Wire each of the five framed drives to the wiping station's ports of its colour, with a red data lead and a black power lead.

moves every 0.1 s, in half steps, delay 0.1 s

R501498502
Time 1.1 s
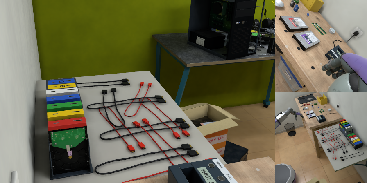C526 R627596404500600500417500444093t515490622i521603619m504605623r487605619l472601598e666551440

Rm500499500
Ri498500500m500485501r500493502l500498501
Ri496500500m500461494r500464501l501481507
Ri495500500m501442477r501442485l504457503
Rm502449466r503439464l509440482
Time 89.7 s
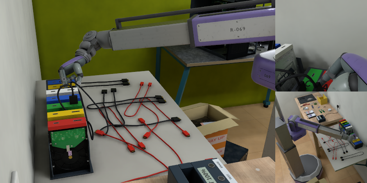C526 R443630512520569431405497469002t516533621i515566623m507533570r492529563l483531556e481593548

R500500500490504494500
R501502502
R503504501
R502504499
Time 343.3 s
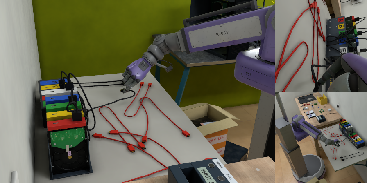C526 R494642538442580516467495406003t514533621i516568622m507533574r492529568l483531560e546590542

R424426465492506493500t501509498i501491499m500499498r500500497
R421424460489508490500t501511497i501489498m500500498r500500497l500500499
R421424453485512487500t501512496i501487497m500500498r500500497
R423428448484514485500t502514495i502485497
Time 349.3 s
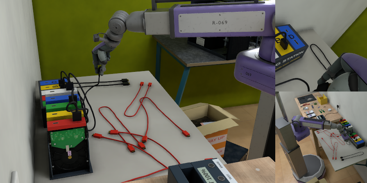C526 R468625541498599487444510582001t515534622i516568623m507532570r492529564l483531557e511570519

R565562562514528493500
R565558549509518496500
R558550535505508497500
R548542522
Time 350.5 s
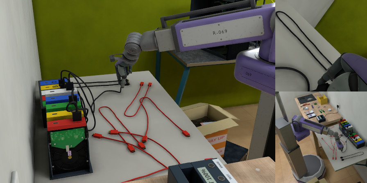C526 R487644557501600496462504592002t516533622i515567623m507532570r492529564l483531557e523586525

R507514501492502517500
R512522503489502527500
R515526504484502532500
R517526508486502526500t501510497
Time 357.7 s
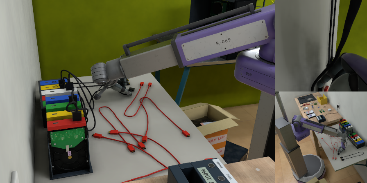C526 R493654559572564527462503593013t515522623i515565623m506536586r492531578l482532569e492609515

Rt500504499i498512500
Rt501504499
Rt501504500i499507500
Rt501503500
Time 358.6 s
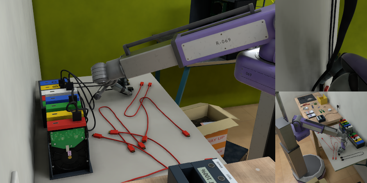C526 R493654559572564527462503593015t514525622i514573623m506537587r492531578l482532570e492609515

R494454507494456507500i501497500
R494460507494444510500t499499500i500496500
R493468508494436510500i500496500
R491472509494434510500
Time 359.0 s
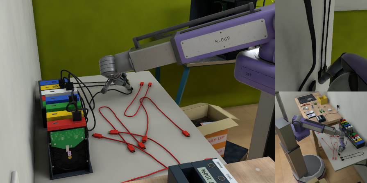C526 R492648561564567539444505583012t516528622i515572623m506537587r492531578l482532570e502601514

R491476509494434510500
R492480511492434511500
R492482511492434511500
R493482512492434511500
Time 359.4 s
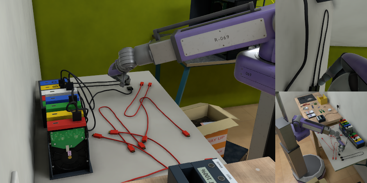C526 R488643563534573559411504546011t515527622i515569623m506537587r492531578l482532570e520594516

R493482512494438510500
R491482513494444510500
R493484512495456509500
R495488509497474508500
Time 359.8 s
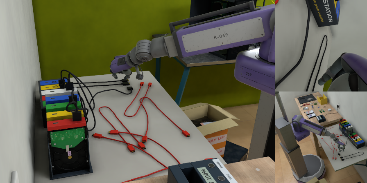C526 R486641565507577564401501511011t515527622i515569623m506537587r492531578l482532570e533590525

hold
hold
R500500500
hold
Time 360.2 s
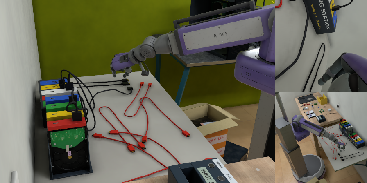C526 R485639567494578563400497495011t515527622i515569623m506537587r492531578l482532570e536590529

B496506500
B488516500
B480525500
B478527500
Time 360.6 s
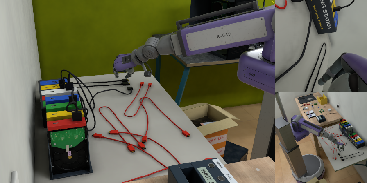C526 R489639565495578562400497495011t515527622i515569623m506537587r492531578l482532570e539590528

B483521500
hold
hold
hold
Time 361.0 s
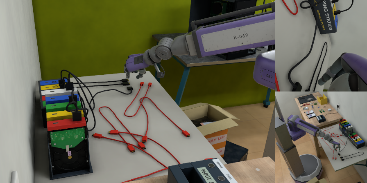C526 R499638562494578563400496495011t515527622i515569623m506537587r492531578l482532570e550590525

hold
hold
R502514499
R502532499
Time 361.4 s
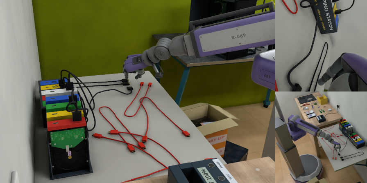C526 R498639563494578562400497495011t515527622i515569623m506537587r492531578l482532570e549590525

R502538499
R502532499
R500518500
hold
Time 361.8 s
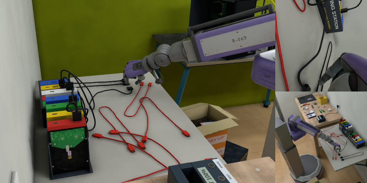C526 R498646563494578563400497495011t515527622i515569623m506537587r492531578l482532570e549595525

hold
hold
R498508505505488497500
R496518511511474495500
R494524516514468493500
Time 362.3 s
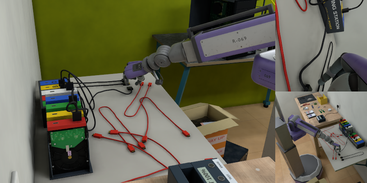C526 R498646563494578563400497494011t515527622i515569623m506537587r492531578l482532570e549596526

R495524518514470493500
R497522512511480495500
R500520504
R500514500
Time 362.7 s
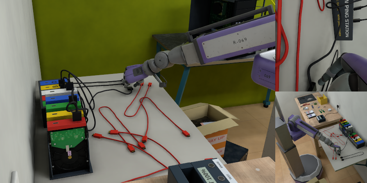C526 R497651566484572567404503474011t515527622i515569623m506537587r492531578l482532570e550601531

R499510498
R499508498
R499506498
hold
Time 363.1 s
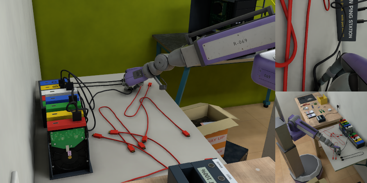C526 R496654566484572568404504473011t514527622i515569623m506537587r492531578l482532570e550603531

hold
Rt501504500i501495500
Rt501505500i501493499
Rt501506500
Rt501506500
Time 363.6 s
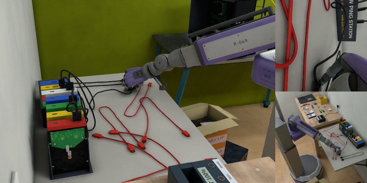C526 R496654566484572568404503473008t514529622i515567623m506537587r492531578l482532570e550603531

Rt501504499i500498500
Rt502509497i501492499m500499497r500499497l501500498
Rt503514494i502486497m500498496r500499496l502499496
Rt503515494i503484496m500498496r500499496
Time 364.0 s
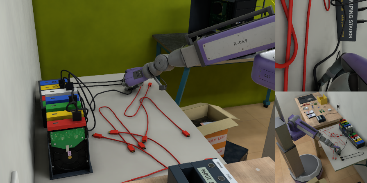C526 R496654566484572568404503473006t514531622i515566623m506536586r492531578l482532570e550603531

Rt503515495i503483496m500498496r500499496l502499496
Rt502514495m500498496r500499496l501499496
R503500501m500499496r500499496l501499496
R503494501m500499496r500499496l501499496
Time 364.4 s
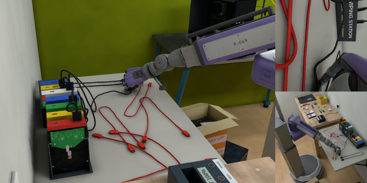C526 R496654566484572568404503473003t515532621i515566623m507534580r492530573l483530563e550603531

R502484499m500499496r500499496l501500497
R502474499t501512497i501485497m500499496r500499496
R502466499t501507498i501490498m500499496r500499496l500501498
R500458500t501506499i501492499m500500496r500500496
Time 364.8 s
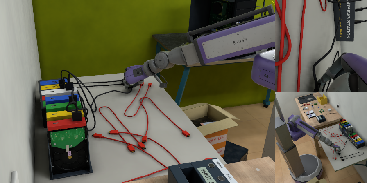C526 R497651566484572568404504473003t514531622i515565623m507533575r492528569l484530560e550601531

R499462498t501508498i501493499l500501500
R499476498m500500499
Rm500500501r499501499l500500502
hold
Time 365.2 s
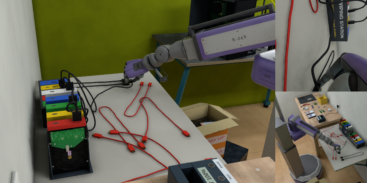C526 R497645566484572568404504473004t514530622i516565623m507533572r492529566l483531558e550595530

hold
R506470493488500497500t502513496i501489498
R509442482475500494500t502517494i502486496m500500499r500500497l501500500
R514416469460500490500t502519493i502484496m500500498l501500499
R515412457449500486500m500500497r500500496
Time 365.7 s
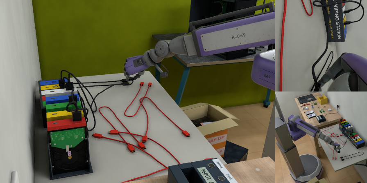C526 R498640565485577562404503473003t514531622i515564623m507533573r492529567l483531559e551589531

R515416447441500483500t503521492i503480494
R512428437437500483500t504523491i504476493l501500500
R510440427434500482500t504526489i505472491
R508450419434500482500t504529487i505470489
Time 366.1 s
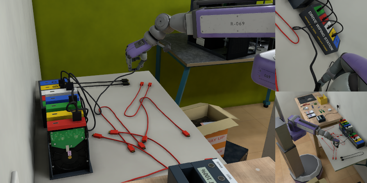C526 R501625553494595530404503472002t514532622i515565622m507533571r492529565l483531557e550571536

R507456411434500482500t505532484i506467487m500500499
R505460407432500483500
R501464402434500482500
R499466399440500484500
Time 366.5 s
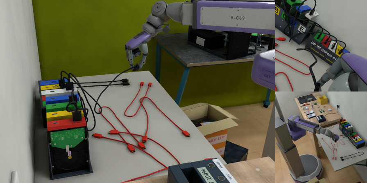C526 R502617538503600492404501472002t514532622i516564623m507533570r492529564l483531557e546564539

R495466396455500488500
R494466392470500492500
R488468391484500494500
R485468388
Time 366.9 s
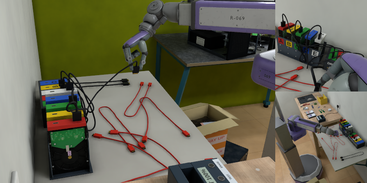C526 R502609514513589457404500471002t514532622i516564623m507533570r492529564l483531557e543564534

R481470389
R478470391
R471472392
R466472394
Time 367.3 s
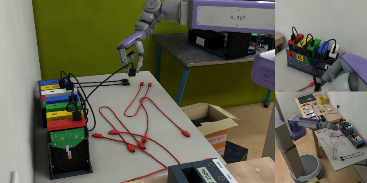C526 R499603495514588455404501471002t514532622i516564623m507533570r492529564l483531557e540559517

R459474393
R452476399
R444480400
R436482406
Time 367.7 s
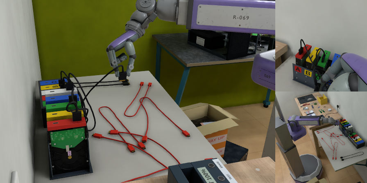C526 R490598472514588455404501471002t514532622i516564623m507533570r492529564l483531557e533555501

R426488413
R418494419
R414508430
R414520439t507532485
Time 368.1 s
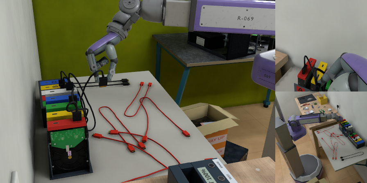C526 R476595455514588455404501471002t514532622i516564623m507533570r492529564l483531557e520553487

R425534453
R441542468t505533484i506467487
R466546485
R487542495
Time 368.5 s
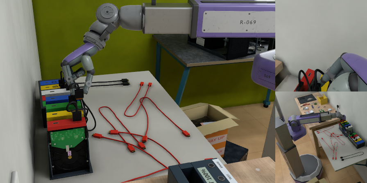C526 R462601445514588454404501471002t516532622i515564622m507533570r492529564l483531557e505558479

R498528501t503526489i504474492l500501500
Rt502518494i503483496r500500498l500500499
hold
Rl501500501
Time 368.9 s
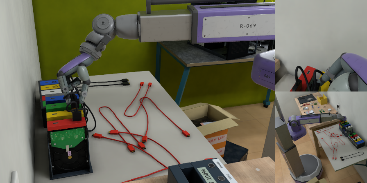C526 R460607444514588454404500471002t514531622i518563623m507533570r492529564l483531556e503563479

hold
hold
hold
hold
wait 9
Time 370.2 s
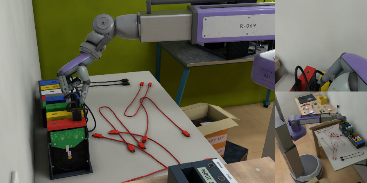C526 R460607444514588454404500472003t514530623i517563622m507533570r492529563l483531556e504563479

hold
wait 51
R499504503497502499500
R497510504492502497500
R497510504
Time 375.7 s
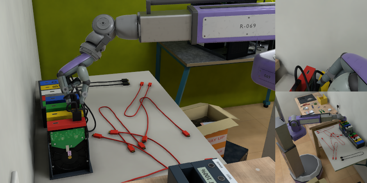C526 R459607444514587453404500472003t514530623i517563622m507533570r492529563l483531556e503563479

R499510503t503522492i502482495
R501508502t503525491i502479494
R501510502t504528489i503476492
Rt504531487i505473490
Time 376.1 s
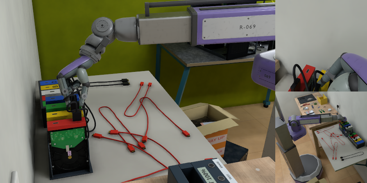C526 R459609444514586452404500472003t514530623i516563622m507533570r493529562l483531556e503565480

Rt505534484i506470488
Rt505536482i507466486
hold
hold
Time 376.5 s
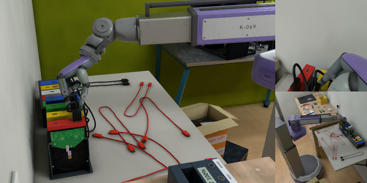C526 R459609444514586452404500472002t515531622i516563622m507533570r493529562l483531556e503566480

Rt504532485i505469488
R498504501502500499500t504530487i505472490
R499506503512500503500t503528488i504474491
R499506503525500506500t503527489i503475492
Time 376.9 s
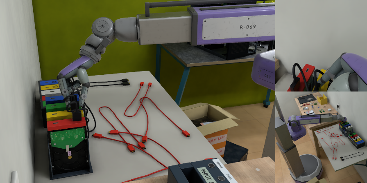C526 R459609445514587453404501473002t515531622i517564623m507533570r493529562l483531556e503566480

R500504500531500510500t503526490i502476492
R501502497534500511500t503525490
R500504496536500512500t503524490i500476492
R500504496534500511500t502523491i499477493
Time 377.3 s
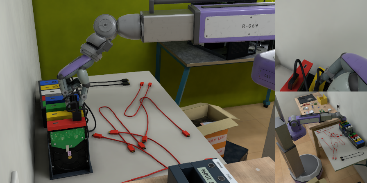C526 R459609445509596472404501473002t516532622i521565623m507533570r493529563l483531556e505562474

R502504495523500507500
hold
hold
hold
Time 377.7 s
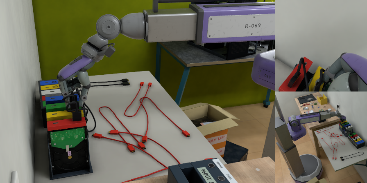C526 R459609445505599484404500473002t516532622i519564623m507533570r493529563l483531556e507560467

R500506504502504499500t504532485i502468488m500500501r499500500l501500501
R501506506502510499500t505538479i503461482
R503508505t505539479i505460482
R504508505i507460482
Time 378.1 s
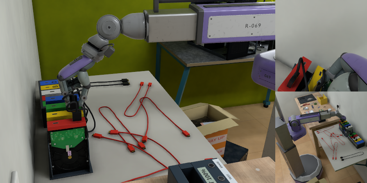C526 R459609445504599484403501477001t516532622i516564623m507533570r492529564l483531557e508560466

Rm500500499
R503508501
R500508500
R497508499
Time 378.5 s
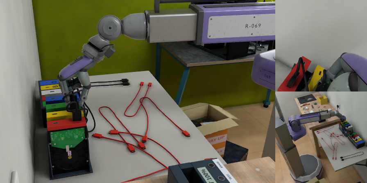C526 R459609445504599484403500477001t516532622i516564623m507533570r492529564l483531557e508560466

R497510499
hold
R501510502
R502512504
